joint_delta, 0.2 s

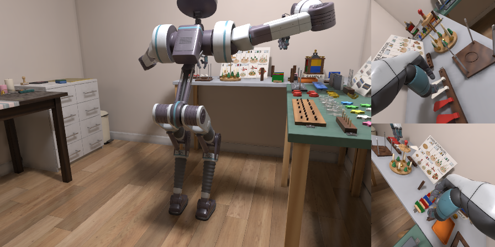R joints 84 107 -31 115 114 -64 -10, 553 -519 1058, 0 0 -100, 91 42 0, 24, tips 21 36 153, 34 80 154, 9 80 154. L joints 105 42 -52 90 94 -80 -48, 818 157 907, 17 -1 -98, -5 100 -2, 8, tips 21 -38 153, 23 -78 155, 9 -54 93. Torso joints 279. Base. Camera -1491 -496 1032, 91 32 -26, 33 -94 -2

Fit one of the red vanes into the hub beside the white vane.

R499500501500500499500501t500500500i500501500m500501500 L485525499487506512458501t500500500i500500500m500500499 B500500500
